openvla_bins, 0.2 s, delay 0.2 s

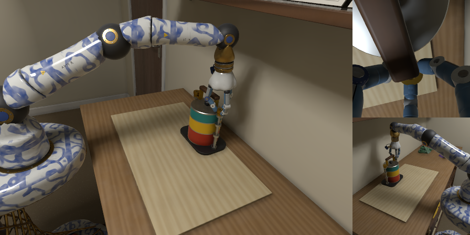R 160 -30 771, 5 83 55, 95 13 -28, 19, tips 0 -16 146, 14 9 146, -18 10 147. Base. Camera 589, 5 -84 -54

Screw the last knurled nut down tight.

128 128 128 128 128 128 38 128 128 129 128 128 128 128 128 128 128 128 128
